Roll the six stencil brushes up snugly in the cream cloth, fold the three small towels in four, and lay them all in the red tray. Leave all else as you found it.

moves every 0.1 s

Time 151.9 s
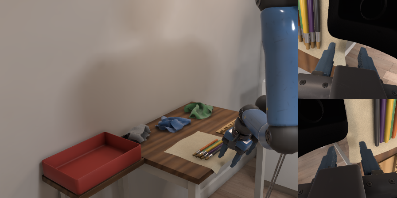C519 R586673572470591530434458562048e681604563 L565673549470591529566541437048e582602454

R494501506512500513500 L494501506512500513503
R494502506512500513503 L494501506512500513504
R494502506512500512500 L494501506512500512500
R494501505511500511500 L494501506511500511500
R496500503506500507500 L497501504507500507500
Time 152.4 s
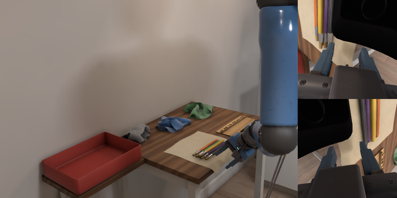C519 R582674575451573548447432550051e683603568 L562674552451573547553568450052e575601452

R499500501502500503500
hold
L500500499500500500500
hold
hold
hold
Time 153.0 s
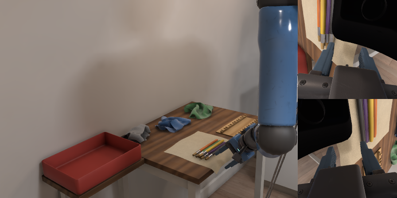C519 R582674576450571550449429549051e683603568 L561674553450571549552570451052e575601452

R499504501 L499504501
R498508502 L498507502500500500497
R497508503 L497508502
R497507503 L497507502
R496505504 L496504504
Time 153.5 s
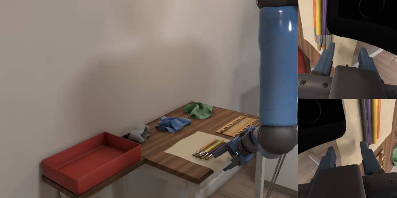C519 R581677577449571550449429549051e681604567 L560677554450571549552570451049e576602454

R495502505 L495502506
R494501505 L494501506
R495500505500500499495 L495500505501500500497
R497498503 L497499503
R500496501500500500494 L499497501500500500497
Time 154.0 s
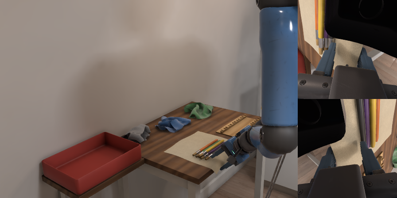C519 R578678579450571549448430549048e679604565 L558678556450571550552571452046e578602455

R501495500500500500495 L501494500
R501494499500500500495 L501492500500500500496
R501494499 L501494499
R501494499500500500494 L500494499500500501494
R501495499 L501495498
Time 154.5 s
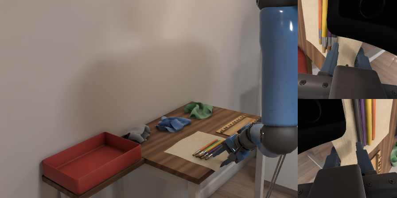C519 R579675579450571549448430549035e681604566 L558675556450571549552570452035e578602454

R501497498500500500494 L501496499500500500494
R501498498 L501498498500500500500
R501498499 L501497499500501501497
R501499499
L500499500500500500500
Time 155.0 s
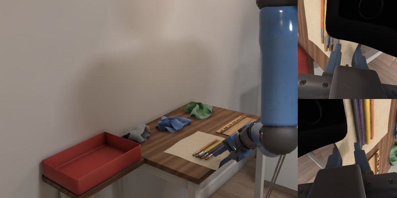C519 R579674578450571549448430549029e682604566 L559674555450571549551571451026e577601453

hold
R500500500500500500497
hold
hold
R501500500
L501500499
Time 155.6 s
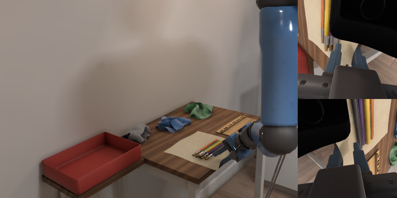C519 R580674578450571549448430549026e682604566 L559674555450571549552571451026e577601453

hold
hold
hold
R501500499500500501493 L500501500501500500494
R501501498 L501502500
R502502498 L502502499
